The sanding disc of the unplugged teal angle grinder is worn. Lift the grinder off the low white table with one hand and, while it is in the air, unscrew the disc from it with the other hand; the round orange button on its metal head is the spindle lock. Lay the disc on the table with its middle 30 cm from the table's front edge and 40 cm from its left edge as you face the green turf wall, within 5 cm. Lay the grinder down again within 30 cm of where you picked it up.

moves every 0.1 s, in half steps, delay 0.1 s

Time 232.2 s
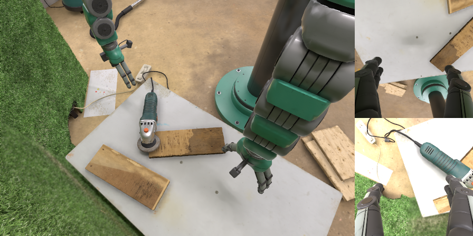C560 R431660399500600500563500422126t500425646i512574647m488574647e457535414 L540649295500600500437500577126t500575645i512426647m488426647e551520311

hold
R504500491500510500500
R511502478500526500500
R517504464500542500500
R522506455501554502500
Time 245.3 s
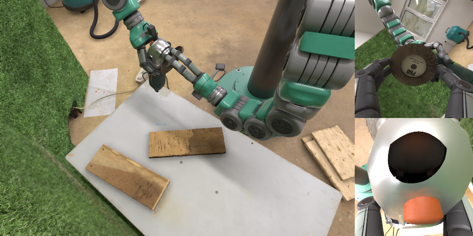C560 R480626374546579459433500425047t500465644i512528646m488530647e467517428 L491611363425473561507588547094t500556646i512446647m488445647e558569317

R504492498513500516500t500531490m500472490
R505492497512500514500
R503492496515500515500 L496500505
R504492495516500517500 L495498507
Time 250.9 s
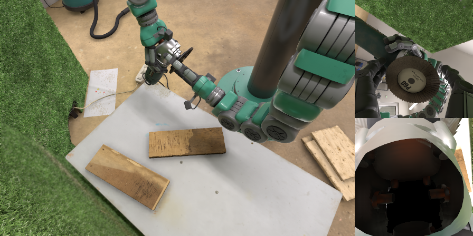C560 R483625374525594479435500424043t500465644i512521644m488529647e477501413 L491612363425468558490418443116t500567645i512435647m488434646e557574311

L533500498492488529500
L516502501456472546500e510526497
L503500501432460556500e503510496
L500500500427454559500e501504497
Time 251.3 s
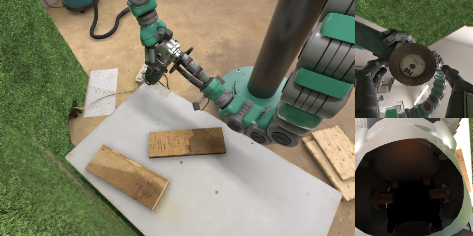C560 R483625374525594479435500424043t500465644i512521644m488529647e477501413 L498612363427458554508417445116t500567645i512435647m488434646e561582311

L500500500425454560500
L502500499424454558500
L500498500424454558500
L498498501424454558500
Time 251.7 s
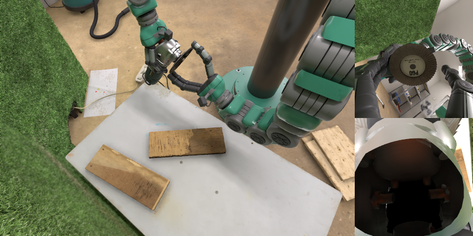C560 R483625374525594479435500424043t500465644i512521644m488529647e477501413 L498612363427457554557419512116t500567645i512435647m488434646e561583311

L498500501425456560500e499502498
L500500500425454560500e502504495
L502500499424454558500
L500500500424454558500
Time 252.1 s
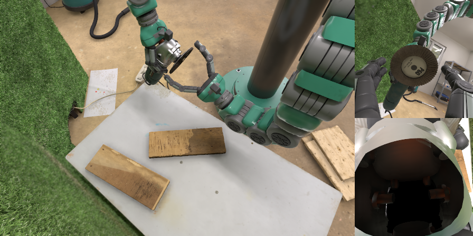C560 R483625374525594479435500424043t500465644i512521644m488529647e477501413 L498612363428457554568469567116t500567645i512435647m488434646e561583311

L500500500424456558500
L500500500424454558500
L500500500424454558500e501500497
L500500500425454560500e502502495
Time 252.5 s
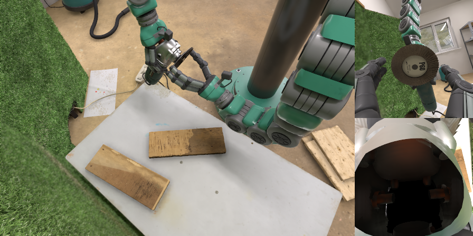C560 R483625374525594479435500424043t500465644i512521644m488529647e477501413 L498612363427457554540537584116t500567645i512435647m488434646e561582311

L500500500444466543500
L500500500473484521500
hold
hold
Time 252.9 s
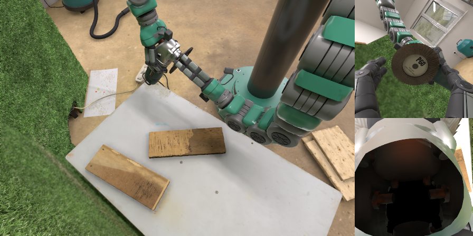C560 R483625374525594479435500424043t500465644i512521644m488529647e477501413 L498612363427457553505574567116t500567645i512435647m488434646e561583311

Lt500499500m500501500
L501504502503502501500t500493500i500506500m500507500e503512496
L501506506505502504500t500488500i500511500m500512500e505524497
L501502506t500489500i500512500m500512500e504520500
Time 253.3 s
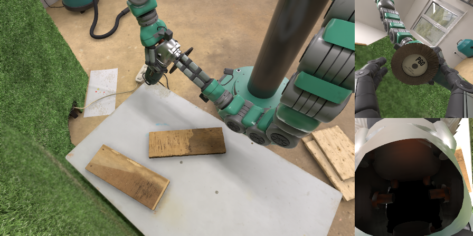C560 R483625374525594479435500424043t500465644i512521644m488529647e477501413 L498612363428455554504574567109t500563646i512438647m488438647e561584310

L502500504501500502500t500492500i500511500m500512500
Lt500504500i500499500m500501500
L500500500t500491502i500509501m500510501
Lt500475502i500520501m500521501
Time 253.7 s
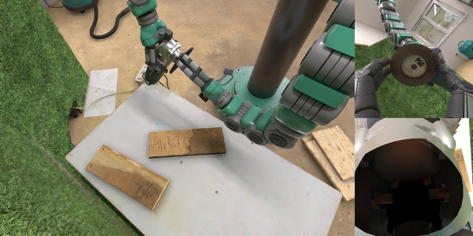C560 R483625374525594479436500424043t500465644i512521644m488529647e477501413 L498612364429454553503573568099t500560645i512444647m488444646e562586310

Lt500463498i500530499m500531499
Lt500465498
Lt500462495i500532497m500534497
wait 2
R502492499505500506500 L499500503
R503492496510500511500 L497498504
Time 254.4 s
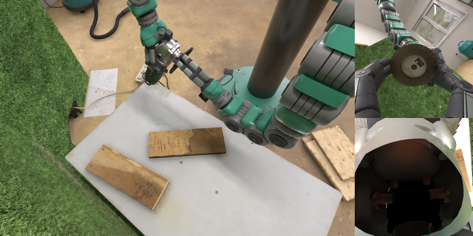C560 R483625374525594479436500424043t500465644i512521644m488529647e477501413 L498612364429454553503573568094t500557646i512446647m488446646e562586310

R504492495511500512500 L496498505e500502500
R506494495512500514500 L492496506
hold
Ri500484494m500473490
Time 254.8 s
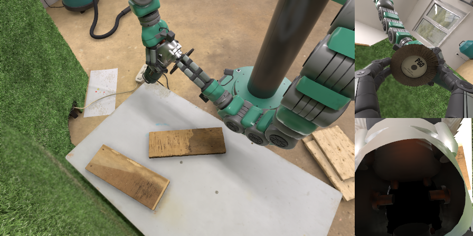C560 R483624374521596482435500424043t500465644i512520644m488529647e480499409 L498612363429453552502573569094t500557646i512447646m488446646e563587310

L492496511
hold
hold
hold
L491496509499502503500
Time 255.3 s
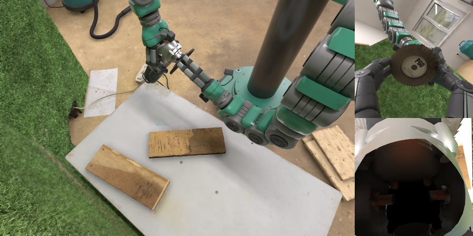C560 R484625374521596482435500424043t500465644i512520644m488529647e480500410 L498612363429453552502573569094t500557645i512447646m488446646e563587310

L491496509505506502500e498510505
L491496509527522483500e502508504
L491496509550538462500
L491496509563546449500
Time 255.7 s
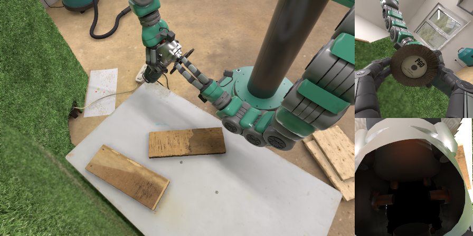C560 R483624374521596483435501424043t500465644i512520644m488529647e480499409 L498612363431451553514562577094t500557645i512447646m488446646e564589310

L492496511564548446500
L494496510565548448500
L492496511565548448500
L492496511567550447500e496498505
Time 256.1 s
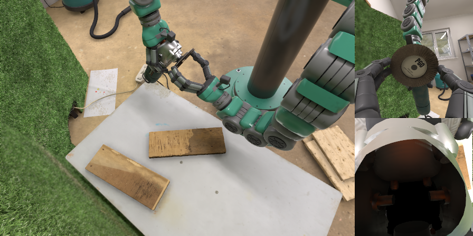C560 R484625374521596483435501424042t500464644i512520644m488528647e480499409 L498612363430451552555510583094t500557645i512447646m488445646e563589310

R499492494506498511500 L495498512569550446500e500502504
L496498513569550446500
R501492493 L496498513569552446500
L498496513569552446500
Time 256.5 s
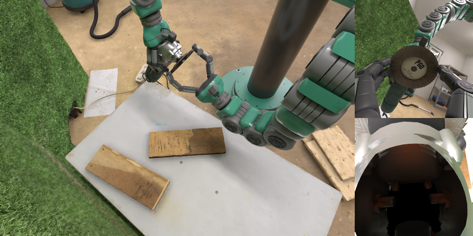C560 R484625375520597484435501424042t500465644i512519643m488528647e481499408 L497612363430451552571459557093t500556645i512447646m488445646e564589310

L498496513564548450500
R499494494 L496496513542532469500
hold
hold
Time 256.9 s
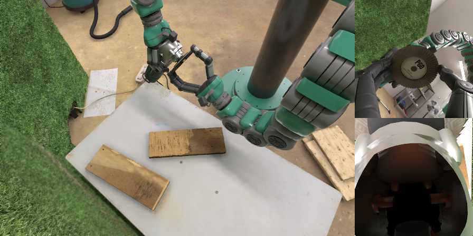C560 R484625374519597483436499423041t500464644i512519643m488527647e481499409 L497612363430452552561421510093t500556645i512447646m488445646e563588310

hold
L496496509532524479500
L495498507562546454500
R499496494 L496498509576554442500
